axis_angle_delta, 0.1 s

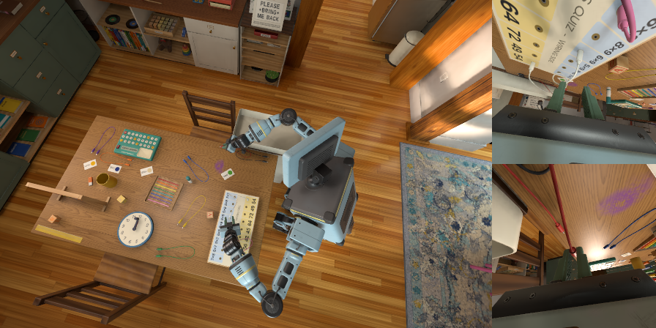R 718 -87 102, 63 11 -77, -17 98 0, 11. L 448 336 141, 42 -59 -70, 82 58 0, 32. Base. Camera 346 414 1417, 13 -32 -94, -89 -45 4

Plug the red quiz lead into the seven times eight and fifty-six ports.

right position: -2.0 -1.3 3.3; rotation: -0.04 0.66 -0.75 15.1; gripper: 0.0
left position: 0.0 0.0 0.0; rotation: -0.27 0.96 -0.09 0.1
